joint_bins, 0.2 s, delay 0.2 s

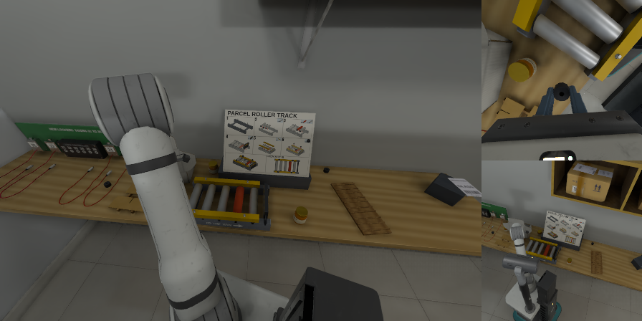R joints 44 22 114 1 43 -96, 403 -321 119, 2 1 -100, -78 62 -1, 28. Torso joints 515. Base. Head -70 39. Camera -47 69 698, 26 -73 -63, -94 -34 0

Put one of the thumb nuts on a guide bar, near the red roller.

147 114 145 128 125 96 1 128 128 128 128 128 128
